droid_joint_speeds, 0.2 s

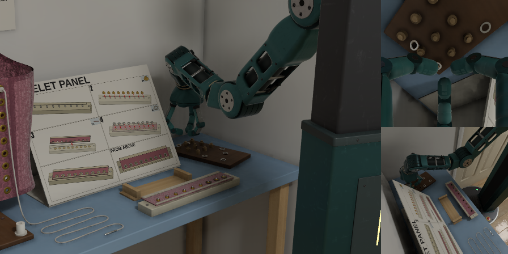R joints -14 36 71 -31 -83 -129, 605 76 810, -2 0 -100, -77 64 1, 19, tips 0 -18 136, 15 9 137, -15 9 136. Torso joints 617. Base. Camera -1028 729 1391, 88 -36 -30, -37 -93 3

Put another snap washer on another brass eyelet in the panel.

[-0.07, 0.17, -0.56, -0.08, 0.31, 0.32, 0.87, 0.000, 0.000, 0.000, 0.000, 0.000, 0.000, 0.000, 0.000, 0.000, 0.000, 0.000, 0.000, 0.00]
